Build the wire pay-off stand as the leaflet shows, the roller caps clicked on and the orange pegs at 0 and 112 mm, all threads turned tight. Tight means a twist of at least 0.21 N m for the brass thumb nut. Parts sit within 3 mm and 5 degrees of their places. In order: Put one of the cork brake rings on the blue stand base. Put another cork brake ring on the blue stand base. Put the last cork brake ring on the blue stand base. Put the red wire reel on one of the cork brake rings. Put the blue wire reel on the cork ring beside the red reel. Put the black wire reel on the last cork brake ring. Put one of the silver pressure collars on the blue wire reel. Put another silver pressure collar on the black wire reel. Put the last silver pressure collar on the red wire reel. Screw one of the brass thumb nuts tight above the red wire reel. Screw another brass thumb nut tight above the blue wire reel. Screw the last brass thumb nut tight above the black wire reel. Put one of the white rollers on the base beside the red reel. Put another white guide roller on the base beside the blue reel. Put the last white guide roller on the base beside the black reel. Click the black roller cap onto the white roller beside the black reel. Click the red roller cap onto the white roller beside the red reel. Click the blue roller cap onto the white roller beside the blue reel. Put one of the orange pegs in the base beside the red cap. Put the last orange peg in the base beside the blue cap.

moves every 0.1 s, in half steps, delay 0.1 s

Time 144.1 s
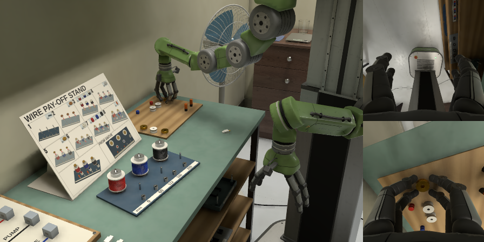C526 R482681677500600500574500433019t518483647i518518647m482517647r482483647e533615619 L569669472500600500426500567126t518574647i518426647m482426647r482574647e640621498

Rt500506500i500495500m500494500r500506500
Rt500506500i500495500m500494500r500506500
Rt500506500i500495500m500494500r500506500
Rt500506500i500495500m500494500r500506500
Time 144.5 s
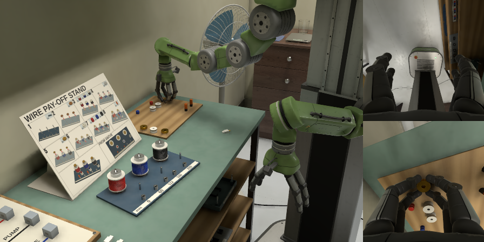C526 R482681677499600500574500433005t518490647i518512647m482510647r482490647e533615619 L569669472500600500426500567126t518574647i518426647m482426647r482574647e640621498

Rt500502499i500499500m500497499r500503499
Rt500504497i500494497m500493496r500507496
Rt500507496i500489495m500488494r500512494
Rt500510495i500487494m500486493r500514493
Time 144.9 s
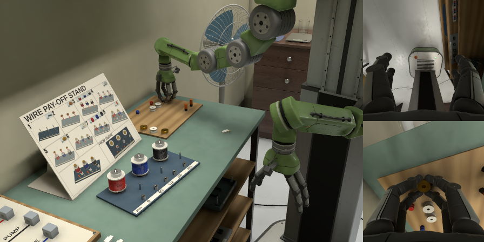C526 R482681677500600499574500433001t519492646i518510646m482508646r482493646e533615619 L569669472500600500426500567126t518574647i518426647m482426647r482574647e640621498

hold
R503488499
R503470499t499507497
R500446494
